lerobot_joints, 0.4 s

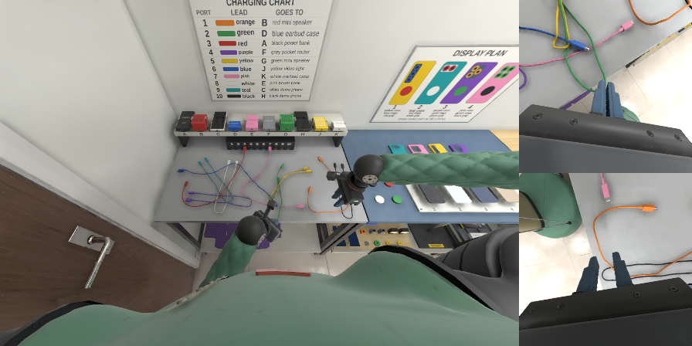R joints 83 85 -120 140 62 -60 -19, 398 -366 908, 2 14 -99, 99 -17 0, 25. L joints -13 11 -46 133 3 -80 -8, 375 -119 840, 35 -48 -81, -82 -58 -1, 2. Torso joints 801. Base. Head -9 54. Camera 125 -18 1550, 57 -9 -81, -16 -99 0
{"right_j1.pos": 83.1, "right_j2.pos": 84.6, "right_j3.pos": -120.3, "right_j4.pos": 140.5, "right_j5.pos": 61.9, "right_j6.pos": -60.5, "right_j7.pos": -19.5, "right_grip.pos": 22, "left_j1.pos": -12.7, "left_j2.pos": 10.7, "left_j3.pos": -45.6, "left_j4.pos": 132.8, "left_j5.pos": 3.2, "left_j6.pos": -80.2, "left_j7.pos": -8.4, "left_grip.pos": 2, "t1.pos": 801.0, "forward.pos": 0.0, "left.pos": 0.0, "turn_left.pos": 0.0, "pan.pos": -9.4, "tilt.pos": 54.3}

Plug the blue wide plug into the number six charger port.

{"right_j1.pos": 83.2, "right_j2.pos": 84.6, "right_j3.pos": -120.3, "right_j4.pos": 140.5, "right_j5.pos": 62.1, "right_j6.pos": -60.6, "right_j7.pos": -19.6, "right_grip.pos": 22, "left_j1.pos": -12.7, "left_j2.pos": 10.7, "left_j3.pos": -45.6, "left_j4.pos": 132.8, "left_j5.pos": 3.2, "left_j6.pos": -80.3, "left_j7.pos": -8.4, "left_grip.pos": 0, "t1.pos": 800.9, "forward.pos": 0.0, "left.pos": 0.0, "turn_left.pos": 0.0, "pan.pos": -9.3, "tilt.pos": 54.3}
